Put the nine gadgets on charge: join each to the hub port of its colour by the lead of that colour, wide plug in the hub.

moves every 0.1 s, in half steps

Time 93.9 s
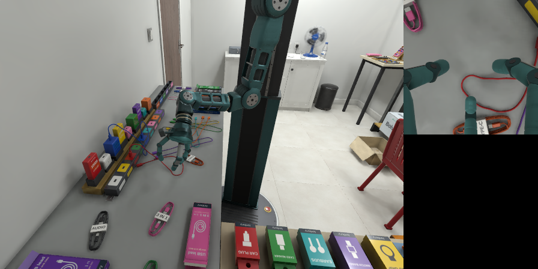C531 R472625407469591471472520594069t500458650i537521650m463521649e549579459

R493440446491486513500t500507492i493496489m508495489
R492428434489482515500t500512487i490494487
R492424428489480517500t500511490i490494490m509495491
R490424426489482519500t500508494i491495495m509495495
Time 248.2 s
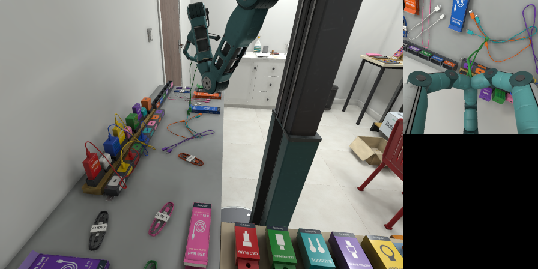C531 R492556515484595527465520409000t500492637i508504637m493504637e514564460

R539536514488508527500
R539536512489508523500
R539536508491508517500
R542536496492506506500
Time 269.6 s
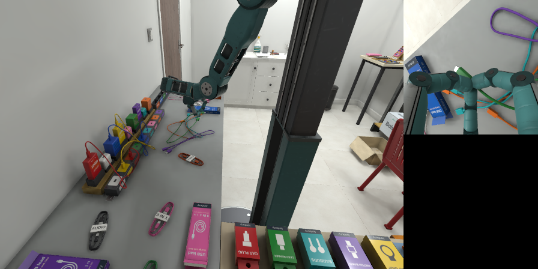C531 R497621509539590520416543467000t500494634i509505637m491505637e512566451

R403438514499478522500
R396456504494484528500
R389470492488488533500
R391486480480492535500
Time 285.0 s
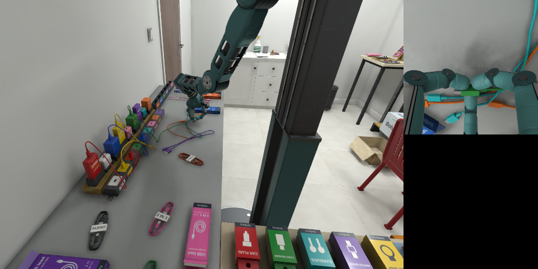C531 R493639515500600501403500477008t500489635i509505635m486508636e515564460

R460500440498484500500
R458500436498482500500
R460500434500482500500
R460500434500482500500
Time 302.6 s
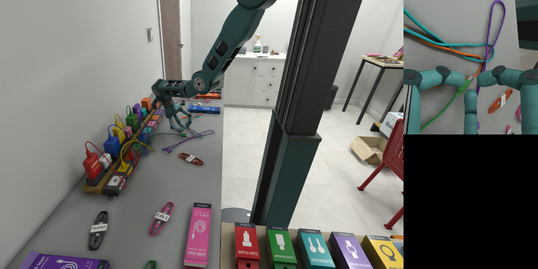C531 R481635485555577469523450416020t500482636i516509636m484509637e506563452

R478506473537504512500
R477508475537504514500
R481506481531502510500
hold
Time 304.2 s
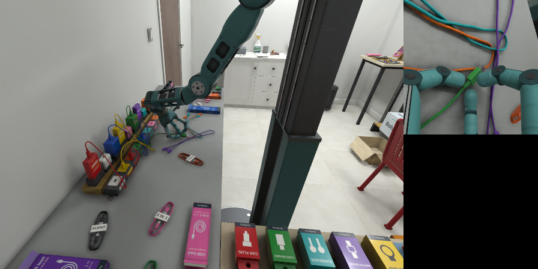C531 R476641480559580488523469408020t500482636i516509636m484509637e501563446

R500508500
Rt500504501i496498501m504497500
R500508500i496498500
Rt500504500i496498500m504498500
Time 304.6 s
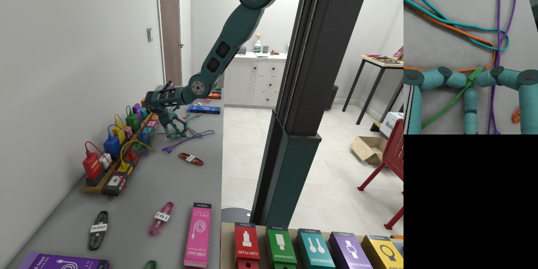C531 R476641481559580489523470407014t500485637i514508637m487507636e501563447

R502508498t500505500i495497500m504498500
Rm504498500
Rt500504500i496497500m504498500
Rt500499500i495497499m499500500
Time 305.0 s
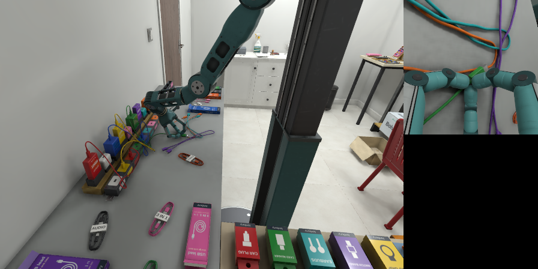C531 R476641481559580489523470408005t500489637i509505637m491505637e501563447

Ri495497500
Rt500502499i499499499m502499499
Rt500505498i497498497m505497497
Rt500507496i495497494m508495495
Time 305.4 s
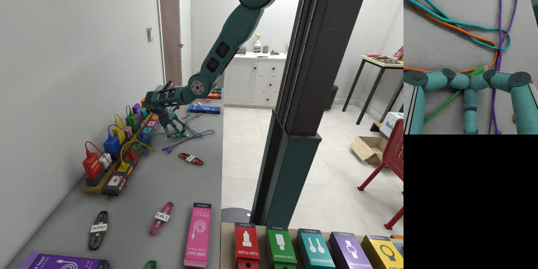C531 R476641481559580489523470408002t500489637i506503636m491505636e501563447

Rt500507495i493496494m509495494
hold
hold
hold
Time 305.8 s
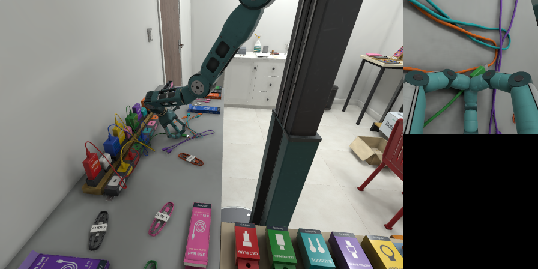C531 R476641481559580488523470408001t500490636i505503634m491505636e501563447

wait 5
R506502498
R506496498
R504490498
R502482500t500505497i495497497m508496495
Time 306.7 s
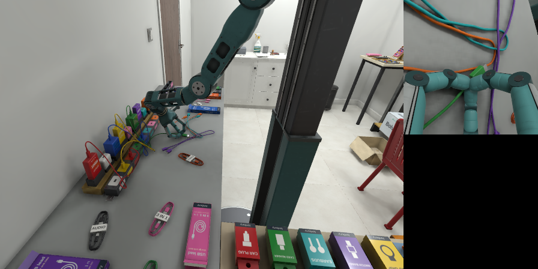C531 R476640480559580488523469408001t500490636i505503635m491505636e502563446

R500476500i496498497m506496495
R500472500
R500476500
hold
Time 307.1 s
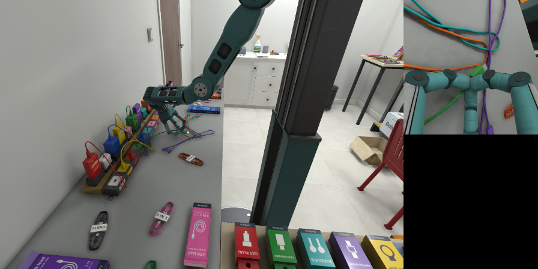C531 R476635480559580488523469408001t500490636i505503635m491505636e504564445

R500496500
hold
hold
R496474498502498500500t500507496i493496495m509495493
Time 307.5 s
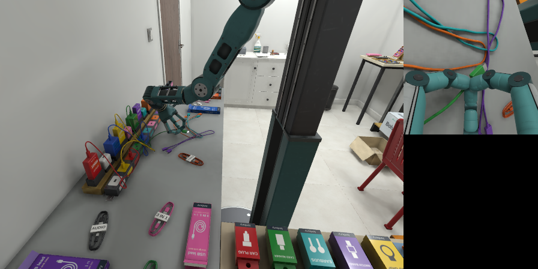C531 R476635480559580488523469408001t500490636i505503635m491505636e504564445

R490444499506496504500t500508494i492495493m511494491
R472418494517492513500
R455408487529488522500t500510494i490494492m513493490
R439414477538480534500t500511492i489494490m514492488
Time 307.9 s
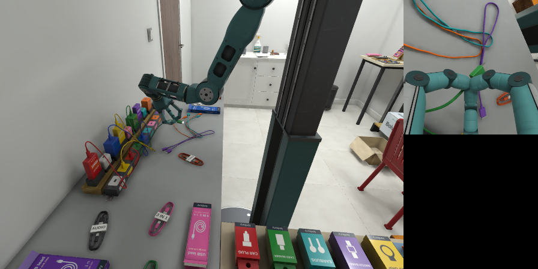C531 R469618479550587505532487406000t500490636i505503635m491505637e508567441

R432434468541474546500i487493489m516491487
R429458458539466554500t500512491
R431474452533458558500
R433488446527454559500m516491486
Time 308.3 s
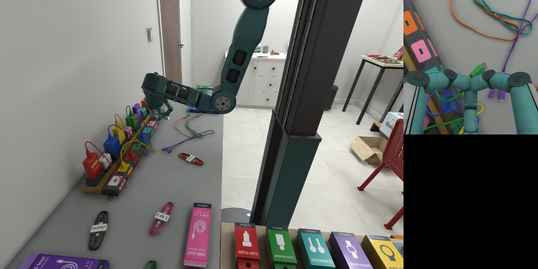C531 R454610472509593536552526419000t500491637i505503635m491505637e520571432

R435498442520452561500
R436508436510450562500
R438514429498452562500
R444520429477460561500
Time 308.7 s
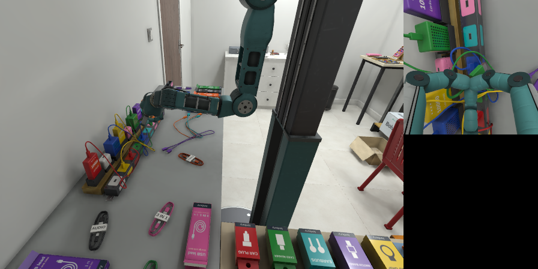C531 R439611458458584535558554439000t500491637i505503635m491505637e538573430

R452528433459470558500
R463534446443486551500
R472540458434498542500
R479544475447502527500
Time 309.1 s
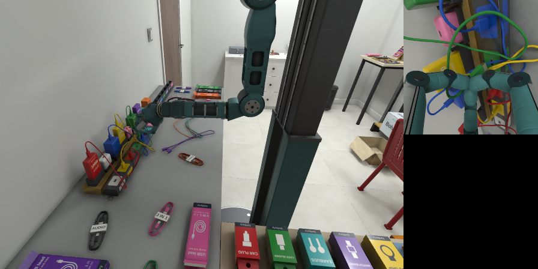C531 R431617447430571499546545423000t500491637i505503635m491505637e545573429

R483542489469502514500t500509493i491495492m512493490
R488528497486502505500t500509494
hold
hold
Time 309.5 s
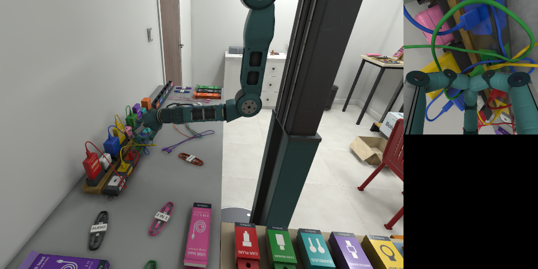C531 R429622446427568494544539419000t500491637i505503635m491505637e543573429

hold
R502506500498504500500
R502512498496508500500
R500512498
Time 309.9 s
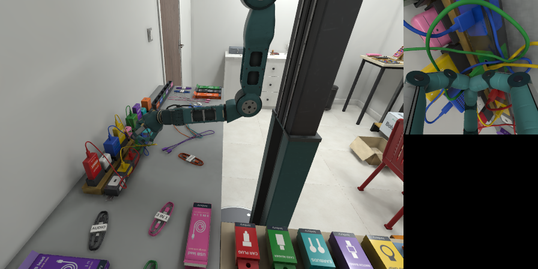C531 R430624446427568495541538417000t500491637i505503635m491505637e543573429

R496510498
R496508498
R498506496
R498504498
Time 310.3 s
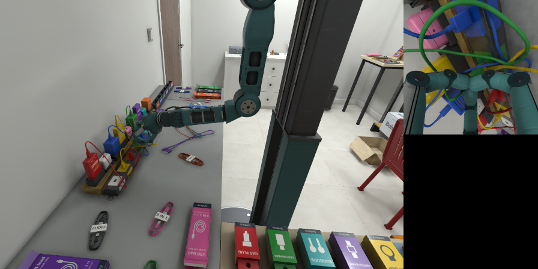C531 R429625445427568495541538417000t500491637i505503635m491505637e541573430

R498506498
R498508498
R500508498
R500510500t500510493i490494491m513492489
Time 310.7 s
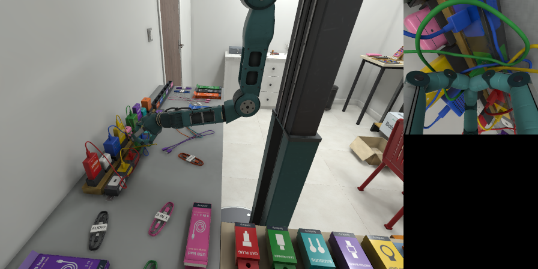C531 R429626445427568495541538417000t500491637i505503635m491505637e541573430

R500512500t500511492i488493490m515491488
Rt500512491i487492488m516491486
hold
hold
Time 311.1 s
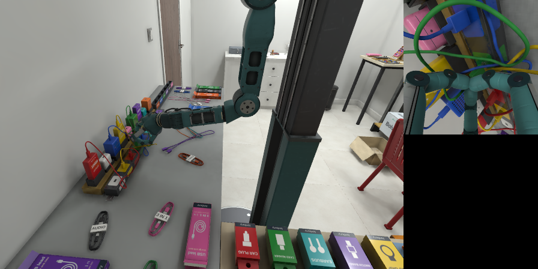C531 R428626445426568495541538417000t500491636i505503635m491505637e540573430

R500514500t500518485i480489480m523487477
R502518500t500523479i475485470m528484467
R502520502t500523478i474485469m529483466
R502524502
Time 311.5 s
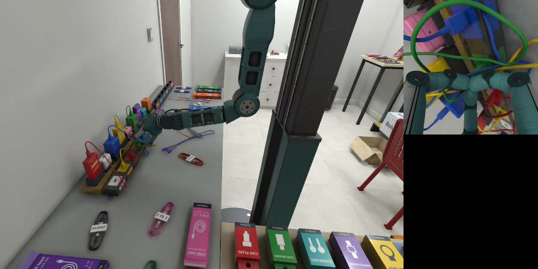C531 R428627445426567495540538417000t500491636i505503635m491505637e540573430

R502524500m529483465
R502524500
R502528500
R502532500
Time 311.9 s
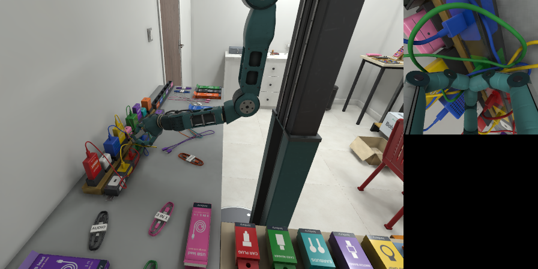C531 R429627445425566495540539417000t500491636i505503635m491505637e540573430

hold
hold
R500522500
R500512500m529483466
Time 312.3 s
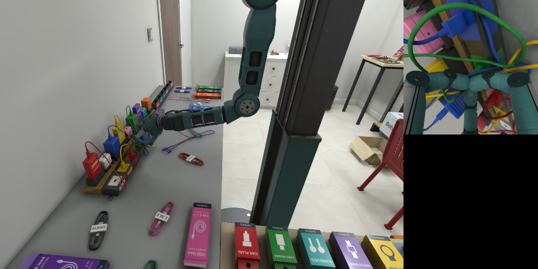C531 R429627445426567495540538417000t500491636i505503635m491505637e540573430

R500506500t500517485i481489479m523487476
R500502500t500504494i495497493m508495491
Rt500495500i507504501m496502499
R500500500t500493500i509505502m494503500
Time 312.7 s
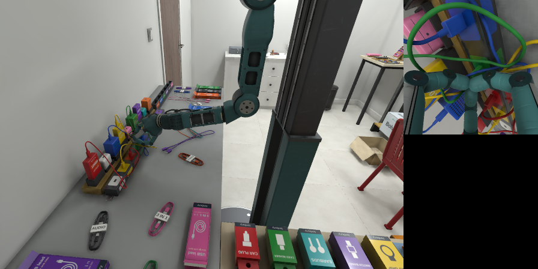C531 R429628445427568495541538417003t500489635i507504634m491505635e540573430

R504498500t500492502m493504501
R506494500t500496501i505503502m496503501
R510492501m499501500
R514486501t500499500i502501500m499500500
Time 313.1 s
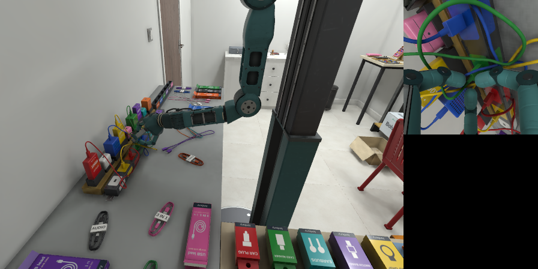C531 R430626445427568495541538417016t500483637i514508637m486508636e542573430

R522478501
R528472502i502501500m499501500
R536466502
R538464502
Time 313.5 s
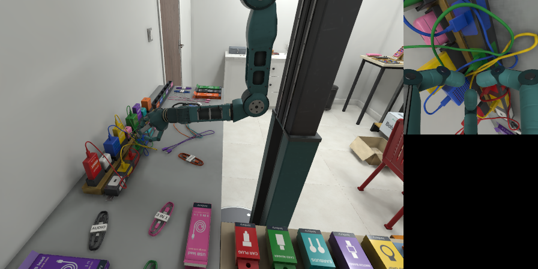C531 R435621445427568495541538417019t500482637i515509637m485509636e549573429

R528476502
hold
hold
R496500500
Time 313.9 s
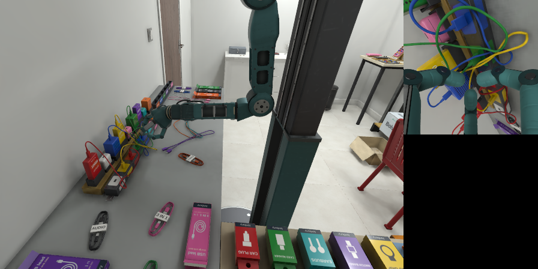C531 R439618446427568495541538417019t500482637i516509637m484509636e553572429

hold
hold
R524486499500502498500
R546474499502506494500
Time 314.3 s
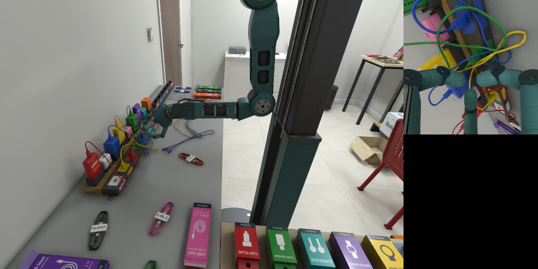C531 R442616446428569496540537417019t500482637i516509637m484509636e554572429

R561478513508518473500
R566490526515530451500
R578506528515534439500
R589516523510534437500
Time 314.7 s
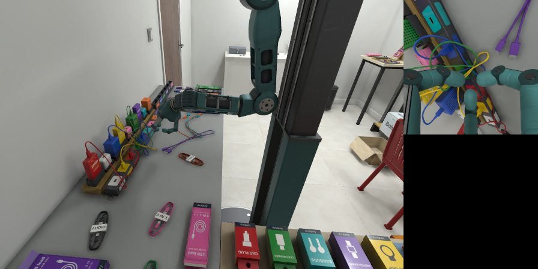C531 R457616451454588514535533412019t500482637i516509637m484509636e556572430

R597520518507532440500
R601518514505530442500
R605522512505530442500
R603526510503530444500
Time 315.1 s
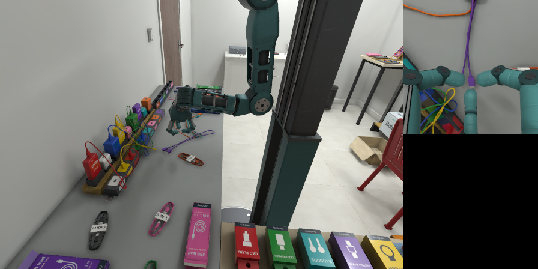C531 R479620454496597523527523406019t500482637i516509637m484509636e552572431

R597538508503530446500
R587550507503528452500
R558558503502520468500
R528558500501510484500
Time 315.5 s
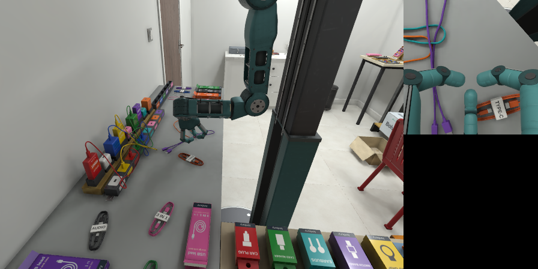C531 R495630455527594522517518403019t500482637i516509637m484509636e548573431

R508552500
R500546498
R496538496
R494528494
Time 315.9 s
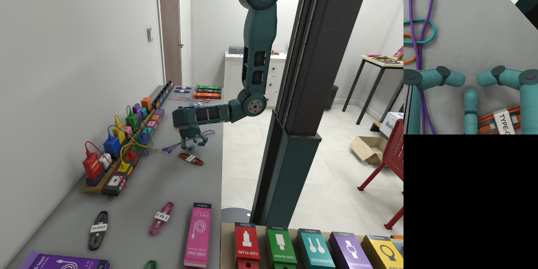C531 R495639454528593522516518403019t500482637i516509637m484509636e546573430

R487516489
R481506481
R479500475
R478500473
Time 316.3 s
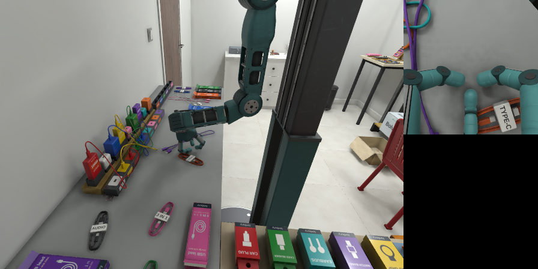C531 R492641450528593522517518403019t500482637i516509637m485509636e542573430

R478500473
R478500473
R481500475
R485498479
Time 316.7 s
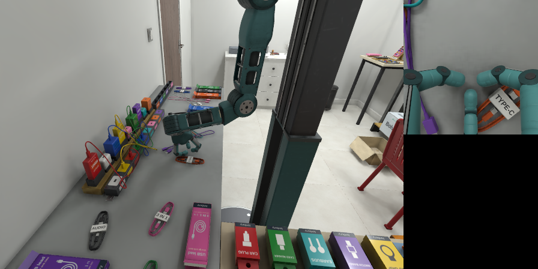C531 R487641445528593522517518403019t500482637i516509637m485509636e537573429

R493494490
R504488504
R517476521
R526466529
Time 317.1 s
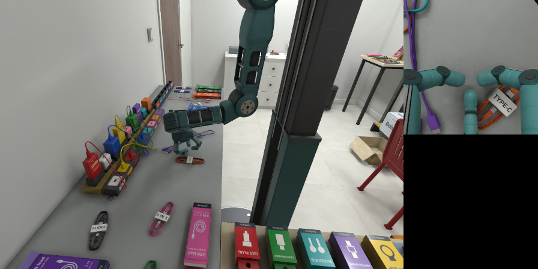C531 R489637447528593522517518403019t500482637i516509637m485509636e538573430

R519474523
R509488510
hold
hold
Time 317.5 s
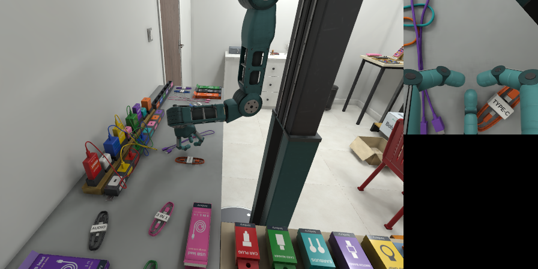C531 R491635449528593522517518403019t500482637i516509637m485509636e542573430

hold
hold
R503478514498506504500
R506452530494512508500
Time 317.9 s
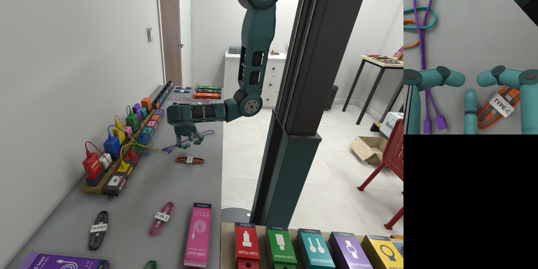C531 R491632450527594520514517402019t500482637i516509637m485509636e542573430

R513426545493516514500
R519410557493518518500
R528408569491518521500
R539418578491516523500
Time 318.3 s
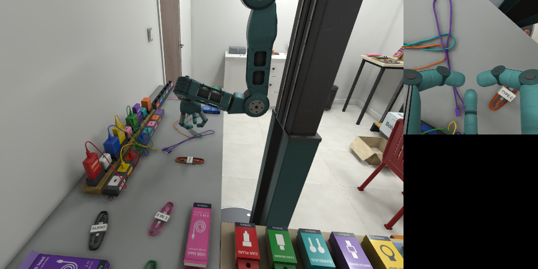C531 R495614462516598511500511401019t500482637i516509637m485509636e549573429

R555446585493512522500
R567478588495508522500
R571524578495506516500
R564564560495508512500
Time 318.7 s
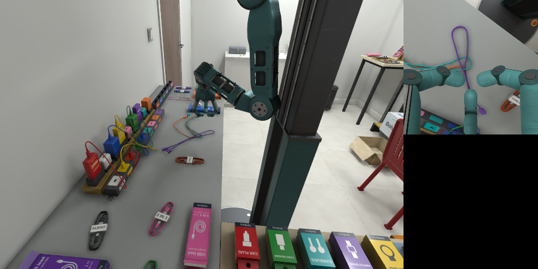C531 R508613479502600505492505400019t500482637i516509637m485509636e554571419

R550598539492508506500
R535610522492506502500
R519600509494504500500
R508576502
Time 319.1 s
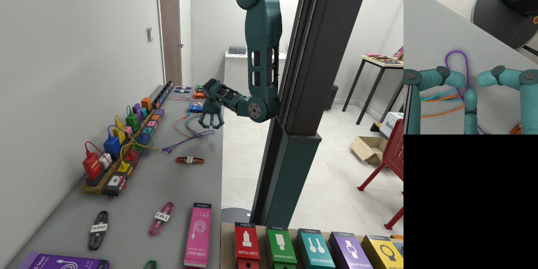C531 R514633483500600500488500401019t500482637i516509637m485509636e552571413

R502540498
R502514498500500500500
hold
hold
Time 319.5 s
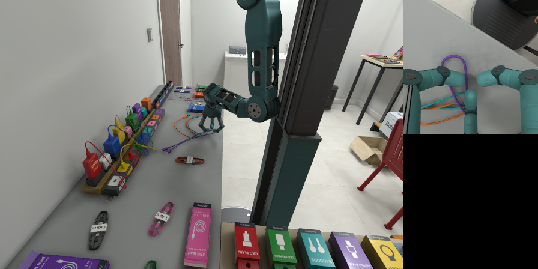C531 R514636483500600500488500401019t500482637i516509637m485509636e552571413

R498510504
R498518508
R501522510500498500500
R500522508
